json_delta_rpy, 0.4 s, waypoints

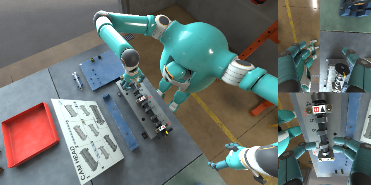R 380 -129 189, -1 1 -100, 95 -32 -1, 40, tips 0 -29 130, 12 28 131, -12 27 131. L 386 389 228, -1 1 -100, 97 -26 -1, 95, tips 0 57 145, 12 -56 146, -12 -56 147. Base. Camera 597 123 822, -29 -29 -91, -68 73 -1

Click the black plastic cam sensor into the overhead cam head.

{"right": {"position": {"x": -17.9, "y": -145.2, "z": -18.4}, "rotation": {"roll": 0.3, "pitch": 0.1, "yaw": 27.9}, "thumb": {"thumb_x": 0.0, "thumb_y": -0.1, "thumb_z": -0.8}, "index": {"index_x": 0.0, "index_y": -0.2, "index_z": 0.6}, "middle": {"middle_x": 0.0, "middle_y": -0.7, "middle_z": 0.0}}, "left": {"position": {"x": 0.0, "y": -0.1, "z": 0.0}, "rotation": {"roll": 0.1, "pitch": 0.0, "yaw": 0.0}, "grip": 0.76, "thumb": {"thumb_x": 0.0, "thumb_y": 0.3, "thumb_z": 0.0}, "index": {"index_x": 0.0, "index_y": -0.2, "index_z": -0.2}, "middle": {"middle_x": 0.0, "middle_y": -0.2, "middle_z": 0.0}}}
